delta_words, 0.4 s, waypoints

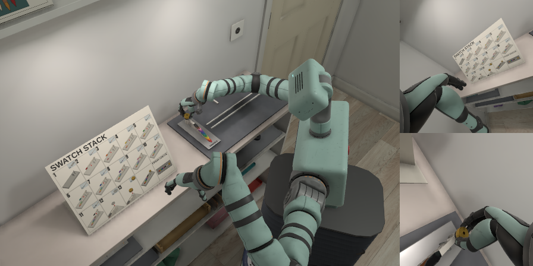R -52 1110 1098, 0 100 0, -87 1 50, 18, tips 13 24 105, 20 55 105, 5 55 105. L -33 855 535, 0 100 0, 96 0 -29, 81, tips 13 10 103, 18 -89 104, 3 -90 105. Base. Camera 1184, 0 75 67, 100 0 0

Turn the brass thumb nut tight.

R left 1 up 1 cw 25 open 3t500499500i500502500m500502500 L right 0 B500500500
